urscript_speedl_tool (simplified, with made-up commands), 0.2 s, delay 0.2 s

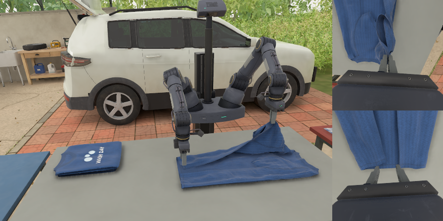R 52 678 1004, 0 100 0, 10 0 -100, 47. L 540 554 1147, 0 100 0, -10 0 100, 4. Base. Camera 747, -2 38 93, 100 5 0

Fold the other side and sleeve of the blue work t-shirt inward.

right: speedl(in_tool([0.000, 0.000, 0.000, 0.00, 0.00, 0.00]), a=5)
right: rq_move(145)
left: speedl(in_tool([-0.004, 0.106, 0.004, 0.00, 0.00, 0.00]), a=5)
left: rq_move(253)
set_base([0.000, 0.000, 0.00])
